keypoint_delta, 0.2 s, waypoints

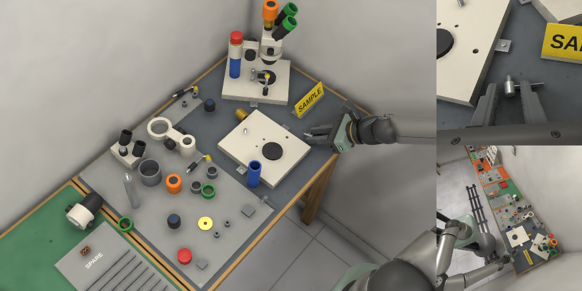R 281 1107 788, -71 61 34, 43 0 90, 27. Base. Camera 1118, 1 83 56, 100 -1 0

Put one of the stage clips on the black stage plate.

R500500500500500500500500500 B500500500
